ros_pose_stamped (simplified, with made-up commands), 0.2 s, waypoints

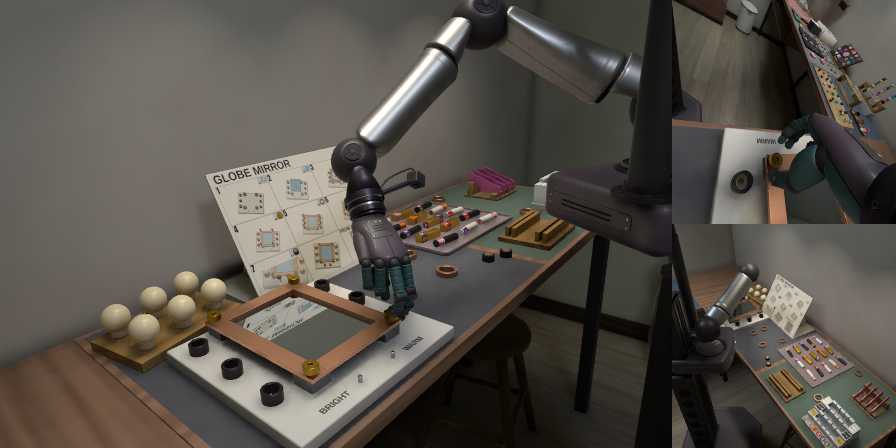R 49 504 84, 0 0 -100, -100 -5 0, 41, tips 15 19 125, 24 75 125, 6 75 125, -10 40 66, -21 39 60. Base. Camera -599 739 436, 93 -22 -31, -24 -97 -6
pose: {position: {x: 0.0495, y: 0.5040, z: 0.0839}, orientation: {x: 0.725, y: -0.688, z: 0.001, w: 0.001}}
gripper: {position: 0.0409}
thumb: {thumb_x: 0.0147, thumb_y: 0.0188, thumb_z: 0.1246}
index: {index_x: 0.0236, index_y: 0.0747, index_z: 0.1255}
middle: {middle_x: 0.0063, middle_y: 0.0747, middle_z: 0.1252}
ring: {ring_x: -0.0098, ring_y: 0.0402, ring_z: 0.0660}
little: {little_x: -0.0214, little_y: 0.0393, little_z: 0.0597}
base: {forward: 0.0000, left: 0.0000, turn_left: 0.000}

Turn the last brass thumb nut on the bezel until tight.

pose: {position: {x: 0.0491, y: 0.5079, z: 0.0762}, orientation: {x: 0.725, y: -0.688, z: 0.001, w: 0.001}}
gripper: {position: 0.0410}
thumb: {thumb_x: 0.0146, thumb_y: 0.0183, thumb_z: 0.1243}
index: {index_x: 0.0241, index_y: 0.0744, index_z: 0.1252}
middle: {middle_x: 0.0062, middle_y: 0.0753, middle_z: 0.1249}
ring: {ring_x: -0.0099, ring_y: 0.0403, ring_z: 0.0657}
little: {little_x: -0.0211, little_y: 0.0393, little_z: 0.0598}
base: {forward: -0.0001, left: 0.0002, turn_left: 0.000}
